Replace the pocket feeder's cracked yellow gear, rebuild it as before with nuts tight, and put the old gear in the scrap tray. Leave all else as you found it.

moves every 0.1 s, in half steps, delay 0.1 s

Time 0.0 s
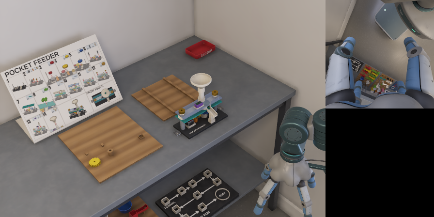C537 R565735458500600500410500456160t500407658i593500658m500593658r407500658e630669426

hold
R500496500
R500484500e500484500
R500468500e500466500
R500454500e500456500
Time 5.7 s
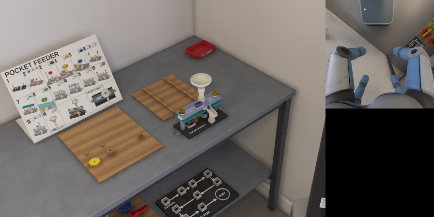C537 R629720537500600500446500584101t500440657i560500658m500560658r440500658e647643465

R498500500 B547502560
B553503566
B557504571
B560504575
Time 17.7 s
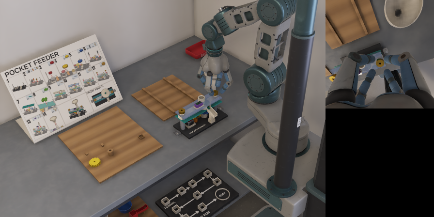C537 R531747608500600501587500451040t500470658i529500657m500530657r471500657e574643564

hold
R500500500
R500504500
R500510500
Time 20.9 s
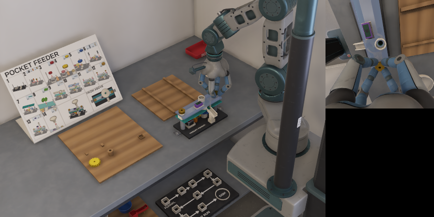C537 R531752608501600500525499597018t500482656i518500656m500518656r482500656e576643572

R500498500498390500500
R500498500500390500500
R500498500500390500500
R500498500500390500500
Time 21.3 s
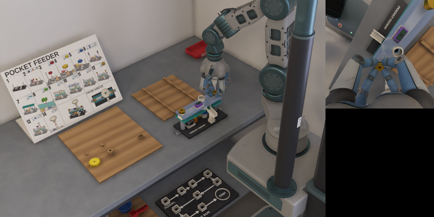C537 R531752608500600500447500585018t500482656i518500656m500518656r482500656e578643574

R500498500500390500500
R500498500500392500500
R500498500500392500500
R500498500500390500500
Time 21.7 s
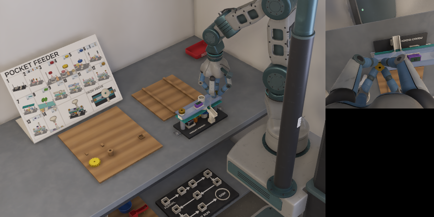C537 R531752608500600500402500521018t500482656i518500656m500518656r482500656e579643575

R500498500500390500500
R500498500500390500500
R500498500500390500500
R500498500500390500500
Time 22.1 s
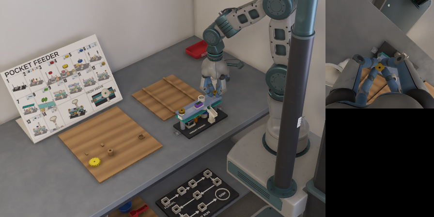C537 R531752608500600500417500444018t500482656i518500656m500518656r482500656e580644575

R500498500500390500500
R500498500500390500500
R500498500500390500500t500514492i478500487m500478487r523500486
R500498500500390500500t500505498i492500496m500492496r508500496
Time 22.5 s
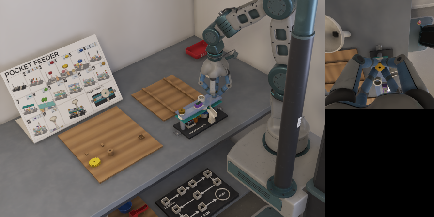C537 R531752608500600499484499401018t500482656i518500656m500518656r482500656e580644576

R500498500500398500500t500499500i501500500m500501500r499500500
R500498500502436500500t500497500i503500500m500503500r497500500
R500498500500476500500t500496500i504500500m500504500r496500500
R500500500500496500500
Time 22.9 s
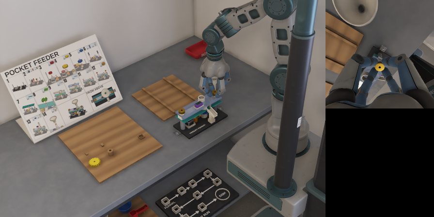C537 R531751608500600500540500408022t500480656i521500657m500521657r479500657e580644576

hold
Rt500498500i502500500m500502500r498500500
R500500498500526500500t500498501i503500501m500502501r498500501
R500500500500570500500t500498501m500502501r498500501
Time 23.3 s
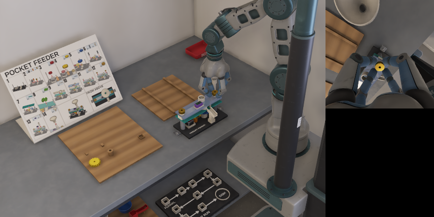C537 R531751608500600500540500408029t500476656i524500656m500524656r476500657e580644576

R500500500500602500500t500498501m500502501
R500500500500612500500r499500500
R500500500500612500500r499500500
R500500500500612500500i501500500e502500502
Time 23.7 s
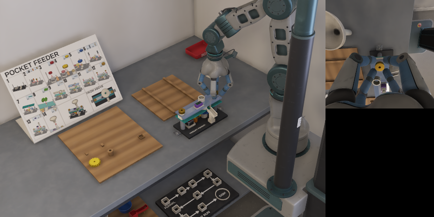C537 R531752608500600500469500405033t500474657i526500657m500526657r474500657e580644576

R500500500500614500500
R502500500500614500500
R498500500500612500500
R500500500500612500500
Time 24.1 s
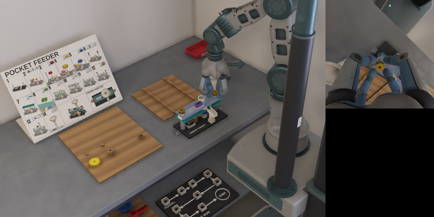C537 R531752608500600500414500450033t500474657i526500657m500526657r474500658e580644576

R502498500500614500500
R500500500500614500500
R498500500500612500500
R500500500500612500500
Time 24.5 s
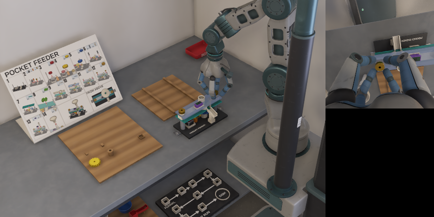C537 R531752608500600501408500540033t500474657i526500657m500526657r474500658e579643575

R502500500498614500500
R500500500500614500500e500500500
R498500500500612500500
R500500500500612500500
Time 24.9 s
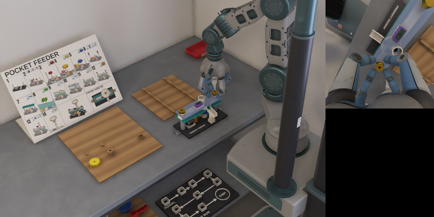C537 R531752608500600500458500591033t500474657i526500657m500526657r474500658e578643574

R500500500500612502500
R500500500500614500500
R502498500500614500500
R500500500500612500500
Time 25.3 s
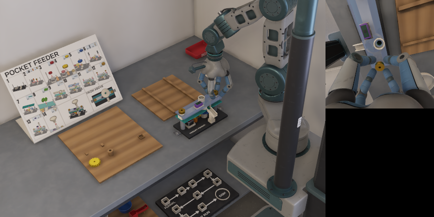C537 R531752608500600500539500592033t500474657i527500657m500526657r474500658e577643572

R500500500500612500500
R500500500500612500500
R500500500500612500500t500505500i495500500m500495500r505500500
R500500500500614500500e490500490
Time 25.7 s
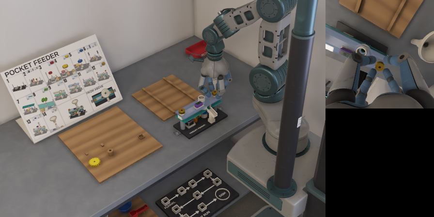C537 R531752608500600500597500524033t500474658i526500657m500526657r474500658e575643570

R500500500500588500500t500505500m500495500r505500500
R500500500500544500500t500505500i495500500m500495500r505500500
Ri495500500
Rt500504498i494500497m500493497r507500497
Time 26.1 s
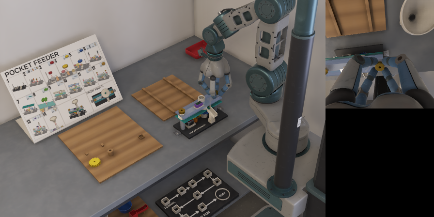C537 R531751608500600500596500473022t500480658i521500658m500521658r479500658e573643568

Rt500508495i488500493m500486492r513500492
R500500500500492498500t500509494i486500492m500484491r515500491
R500498500500454500500t500510495i486500493r516500492
R500498500500412500500t500510495i485500492m500483491r516500492
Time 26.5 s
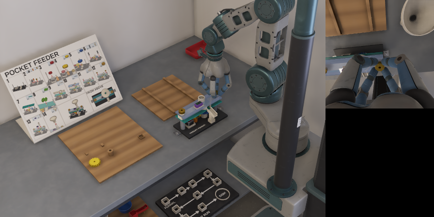C537 R531752608500600499598499479019t500481656i519500656m500519657r481500657e573643568

R500498500500390500500t500511495i483500491m500482490r518500491
R500498500500386500500t500512494i482500490m500481489r519500490
R500498500500386502500
R500498500500388502500
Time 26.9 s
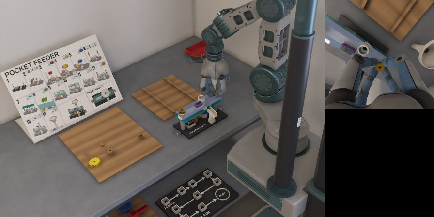C537 R531752608500600500584500555019t500481656i519500656m500519657r481500657e574643570

R500496500500388500500
R500496500500386500500
R500498500500386500500
R500498500500386500500
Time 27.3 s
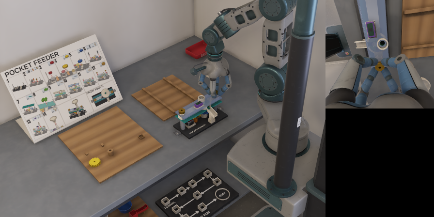C537 R531752608500600500526500596019t500481656i519500656m500519657r481500657e577643572

R500496500500388500500
R500496500500388500500
R500498500500386500500
R500496500500386500500
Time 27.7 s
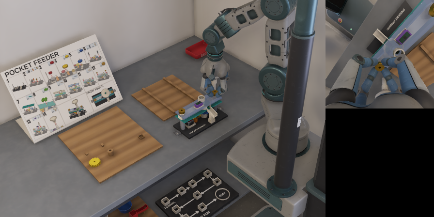C537 R531752608500600500447500585019t500481656i519500656m500519657r481500657e578643573

R500496500500388500500
R500496500500388500500
R500496500500386500500
R500496500500386500500
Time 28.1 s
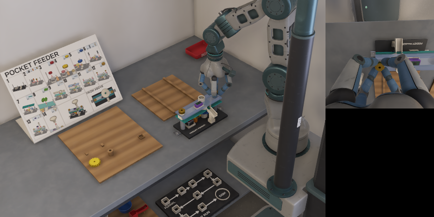C537 R531752608500600500400500507019t500481656i519500656m500519657r481500657e579643575

R500496500500386500500
R500496500500388500500
R500496500500388500500
R500496500502386500500
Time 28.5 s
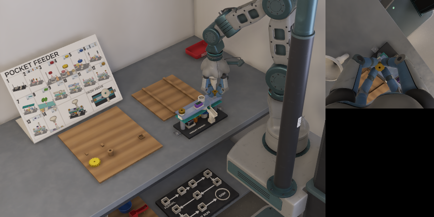C537 R531752608500600499428499431019t500481656i519500656m500519657r481500657e580644576

R500496500502386500500
R500496500500388500500t500509496i487500494m500485493r514500493
R500496500500388500500t500503499i495500498m500495498r505500498
R500496500500394500500t500499500i501500500m500501500r499500500
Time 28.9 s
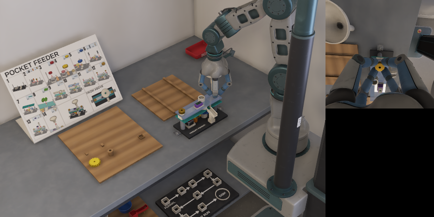C537 R531751608500600500502500400019t500481656i519500657m500519657r481500657e580644576

R500498500500432500500t500497500i503500500m500503500r497500500
Rt500496499i504500499m500504499r496500499
hold
R500500500500500500500t500498500i502500500r497500500
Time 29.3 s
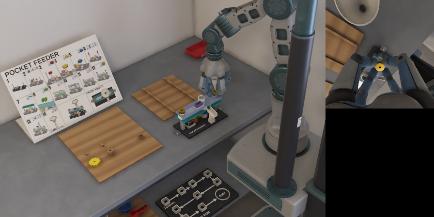C537 R531751608500600500542500409027t500477656i523500656m500523657r477500657e580644576

Rt500498501i502500501m500502501
Rt500498501i502500501m500502501r498500501
R500500500500526500500t500498501i502500501m500502501r498500501
R500498500500570500500
R500498500500600500500e506502501
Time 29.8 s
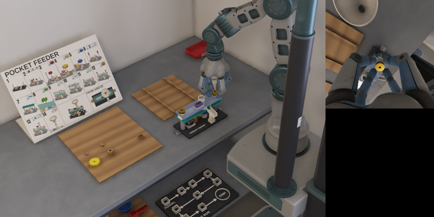C537 R531751608500600500535500406032t500475657i525500657m500525657r475500657e580644576

R502500500500612500500
R502500500500614500500
R500500498500614500500
R498500500500612500500
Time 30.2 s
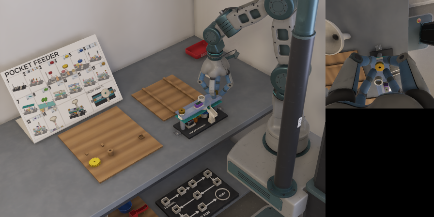C537 R532751608500600500459500409033t500474657i526500657m500526657r474500657e581644576

R500500500500612500500
R500500500500614500500
R500500500500614500500
R502500500500612500500
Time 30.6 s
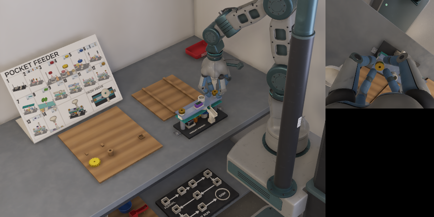C537 R531751608500600500405500469033t500474657i526500657m500526657r474500657e580644575

R500500500500612500500
R500500500500612500500
R500500500500614500500
R500500500498614500500
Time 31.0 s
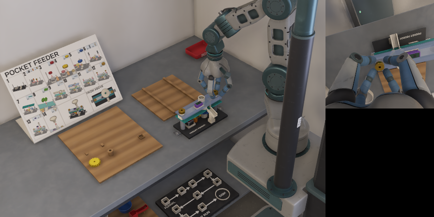C537 R531751608500600501408500540033t500474657i526500657m500526657r474500657e579643574

R500500500498612500500e498498500
R500500500500612500500
R500500500500612500500
R498500500500614500500
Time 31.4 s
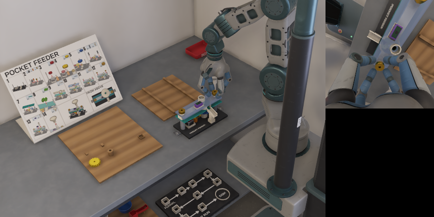C537 R531751608500600500477500597033t500474657i526500657m500526657r474500657e578643574

R500500500500614500500
R502500500500612500500
R500500500500612500500
R500500500500614500500e495500493
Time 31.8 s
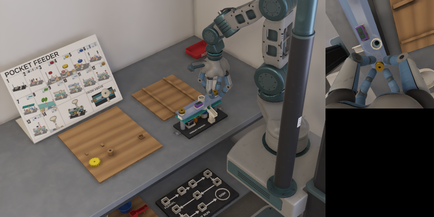C537 R531751608500600500557500582033t500474657i526500657m500526657r474500657e576643572

R500498500502614500500
R502500500500612500500t500505500i495500500m500495500r505500500
R500500500500612500500
R498500500500588500500t500505500i495500500m500495500r505500500
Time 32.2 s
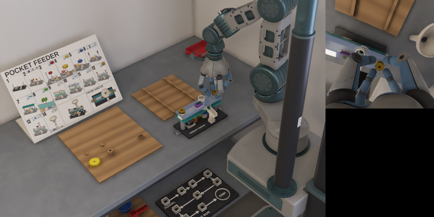C537 R531751608500600500599500513031t500475657i525500657m500525657r475500657e575643569

R500500500500544500500t500505500i495500500m500495500r505500500
R500500500t500503499i496500498m500495498r504500498
Rt500507496i488500494m500488494r512500494
Rt500509495i486500492m500485492r515500492
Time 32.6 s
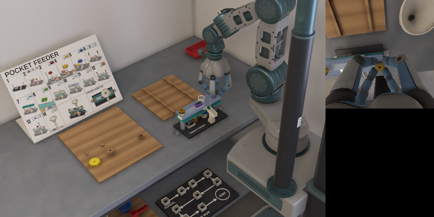C537 R531751608500600500596500473023t500480658i521500658m500521658r479500658e573643568

R500500500500492500500r514500493
R500498500500454500500m500487493
R500498500500412500500r513500494
R500498500500390500500t500508496i486500493m500486493r514500493
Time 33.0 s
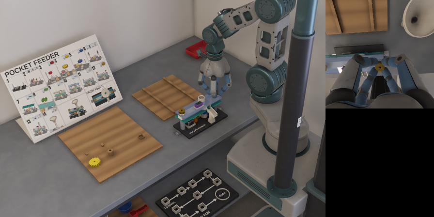C537 R531751608500600500598500479020t500481657i520500657m500520657r480500657e573643568

R500498500500386500500t500510495i484500492m500484492r516500492e517500515
R500498500500386500500t500511494i482500490m500482490r518500490
R500498500500388500500t500511494m500481490r519500490
R500498500500388500500
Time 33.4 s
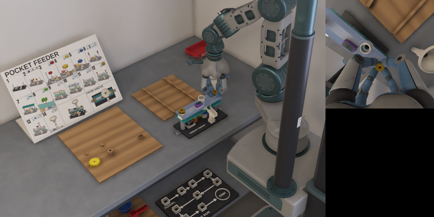C537 R531751608500600500578500563020t500481656i519500656m500520657r481500657e576643571

R500496500500386500500
R500496500500386500500
R500498500500388500500
R500498500498388500500
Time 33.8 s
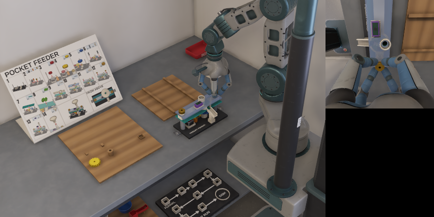C537 R531751608501600500506500600020t500481656i519500656m500519657r481500657e577643573

R500496500498386500500
R500496500500386500500
R500498500500388500500
R500498500500388500500
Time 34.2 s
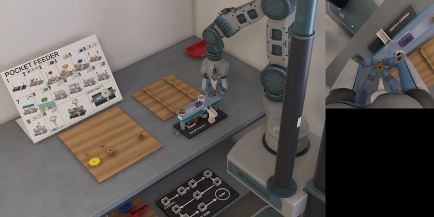C537 R531751608500600500430500571020t500481656i519500656m500519657r481500657e579643574

R500496500500386500500
R500496500500386500500
R500496500500386500500
R500496500500388500500
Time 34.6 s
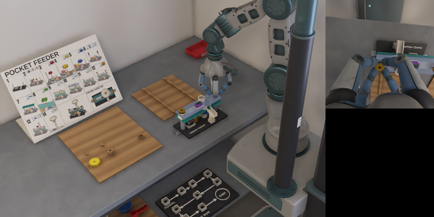C537 R531751608500600500400500496020t500481656i519500656m500519657r481500656e580643575

R500496500500388500500
R500496500500386500500
R500496500500386500500
R500496500500386500500
